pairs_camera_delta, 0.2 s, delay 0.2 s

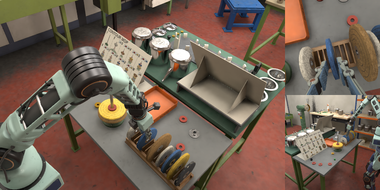R 13 174 1088, 15 55 82, 69 54 -49, 25. Base. Camera 1046, 4 -70 -71

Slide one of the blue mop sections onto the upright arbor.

position x=-1 y=+0 z=-1 rotation rx=+0.0 ry=+0.0 rz=+0.0 grip=-25 | base forward=+0 left=+0 turn_left=+0.0
